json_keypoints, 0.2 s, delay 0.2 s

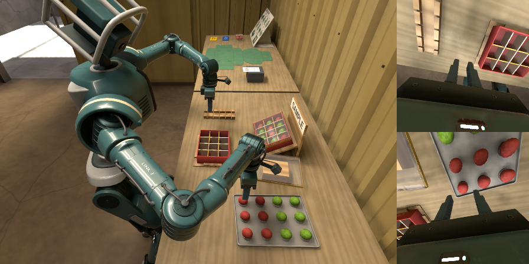R 440 -288 83, -1 -1 -100, -26 -97 1, 48. L 413 188 135, -1 -1 -100, -24 -97 1, 20. Base. Camera 224 -758 746, 10 78 -62, 99 -16 -4
{"right": {"points": [441.3, -287.0, 203.3, 448.6, -255.0, 82.9, 431.0, -321.1, 83.7]}, "left": {"points": [413.7, 189.3, 254.5, 408.0, 169.2, 134.7, 417.7, 207.8, 134.4]}, "base": [0.0, 0.0, 0.000]}

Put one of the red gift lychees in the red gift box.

{"right": {"points": [441.0, -286.9, 199.4, 448.3, -254.7, 79.1, 430.8, -320.9, 79.7]}, "left": {"points": [419.1, 279.3, 268.4, 413.4, 259.2, 148.5, 423.1, 297.8, 148.2]}, "base": [-0.1, 0.2, 0.000]}
